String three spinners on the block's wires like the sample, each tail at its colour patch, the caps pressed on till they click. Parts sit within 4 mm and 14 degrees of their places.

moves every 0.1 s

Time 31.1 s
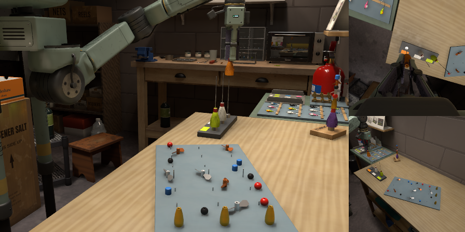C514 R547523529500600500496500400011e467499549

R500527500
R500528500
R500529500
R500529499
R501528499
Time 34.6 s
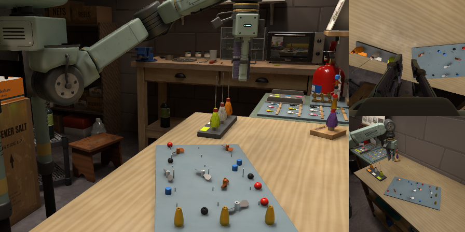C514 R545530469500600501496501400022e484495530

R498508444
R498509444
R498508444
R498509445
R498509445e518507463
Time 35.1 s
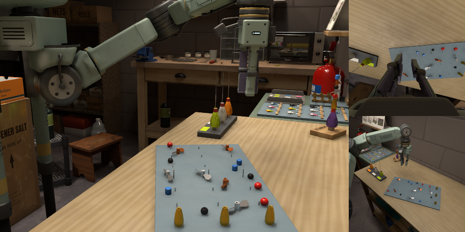C514 R544534440499600501496500400022e494495512

R497510444e520513460
R497511445
R498512446
R498513444
R498514446
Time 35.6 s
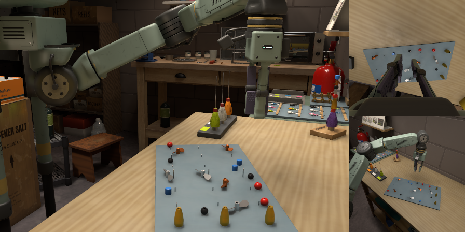C514 R542540411499600500496500400022e502500489

R497515446
R498516446
R498518446
R498521447
R498523449
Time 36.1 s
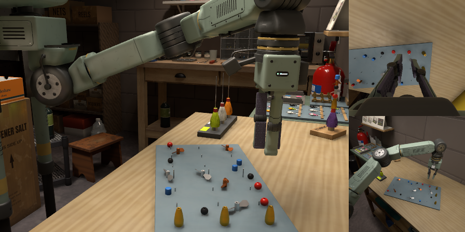C514 R541547386499600501496500400022e503506462

R499525459
R499526470
R500522482
R501516492
R501508499
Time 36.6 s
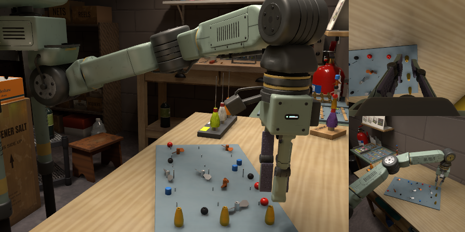C514 R541560369499600500496500400022e501513449

hold
hold
hold
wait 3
R500507500
R500514500
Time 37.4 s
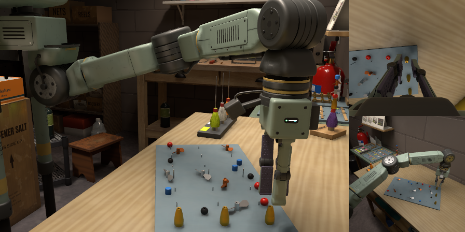C514 R541561370500600500496500400022e501514450

R500519500
R501518500
R500515500
R500510500500500500478
R500506500
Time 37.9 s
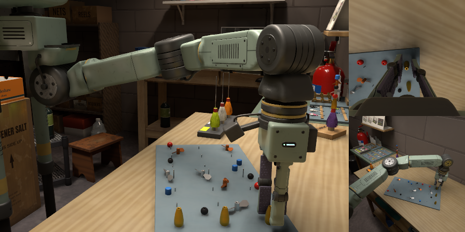C514 R541569370500600500496500400022e503517451

hold
hold
hold
hold
hold
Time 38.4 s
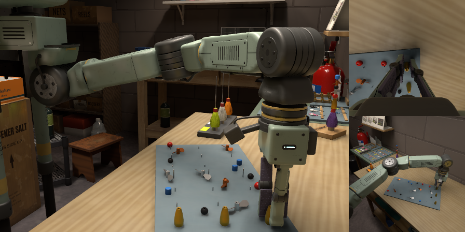C514 R541570370500600500496500400014e503518451

R500493500
R500485501
R499478504
R499476509
R499473523
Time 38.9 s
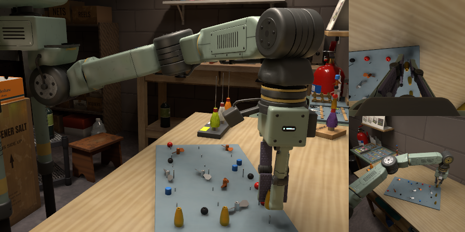C514 R540563371500600500496500400014e502514452

R498472538
R497474548
R497476551
R497478553
R496480554e496484551
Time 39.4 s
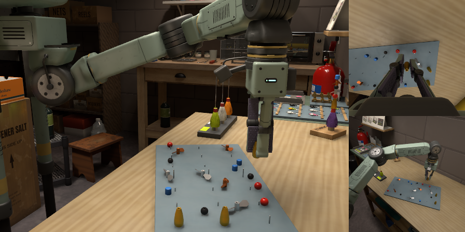C514 R539550394501600499496499400014e504506476

R496481554
R496482555
R497483555
R497484555
R496484554
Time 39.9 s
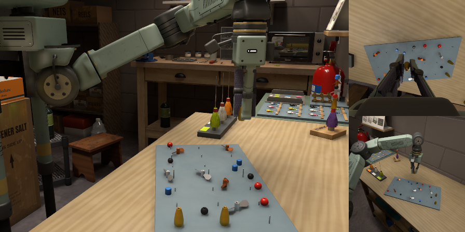C514 R537540422501600499496499400014e500500502

R496484554
R496485556
R497486557
R496487556
R496487554e476498537
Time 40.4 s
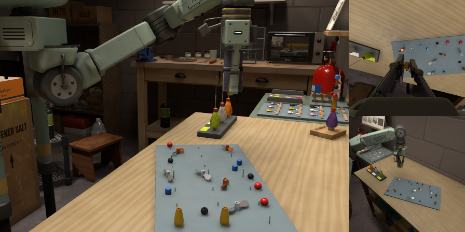C514 R535533450500600500496500400014e490499524

R497487555
R497488557
R496490556
R497491554
R497493548
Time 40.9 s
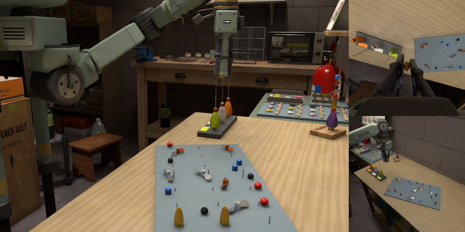C514 R533527479500600499496499400014e477500541

R497495541
R498499528
R499502516
R500503507
hold
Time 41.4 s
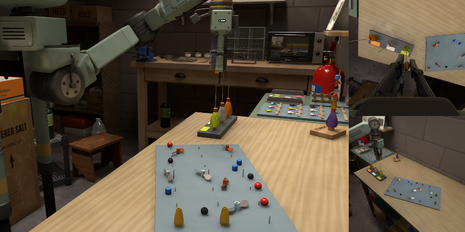C514 R532526492500600500496500400014e471502547

R500501500
hold
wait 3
R500503500
R500507500
R500510500e498503503
